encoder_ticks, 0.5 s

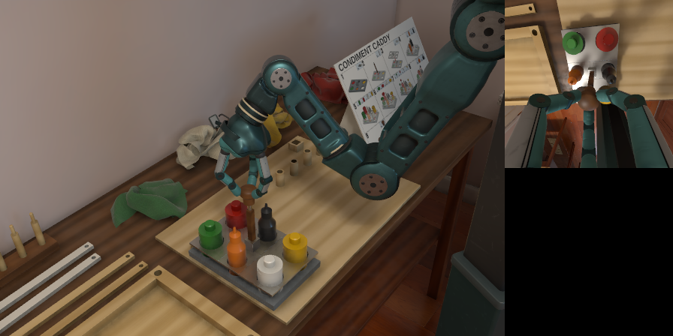R joints -50 18 124 25 -105 165, 281 332 215, -9 4 -100, -15 -99 -3, 26, tips 0 -22 151, 18 11 151, -19 11 151. Torso joints 738. Base. Camera -532 614 887, 76 -28 -59, -37 -93 -5
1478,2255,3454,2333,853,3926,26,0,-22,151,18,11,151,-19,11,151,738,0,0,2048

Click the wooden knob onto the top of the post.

1474,2231,3431,2323,892,3906,12,0,4,136,-15,-8,126,14,-8,126,738,0,0,2048
